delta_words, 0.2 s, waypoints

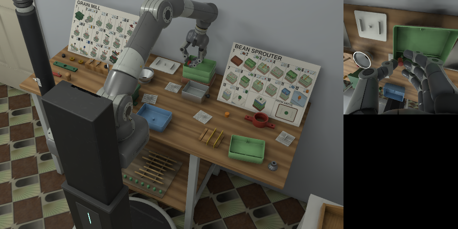R 117 1130 1541, -21 98 2, 91 21 -36, 13, tips 0 -19 175, 30 16 178, 0 17 178, -30 14 178. Base. Camera 1282, 1 70 71, 100 -2 0

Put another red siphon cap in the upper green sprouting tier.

R right 1 down 2 tipaway 0 close 2t500501500i500500500m500498499r500499500 B500500500
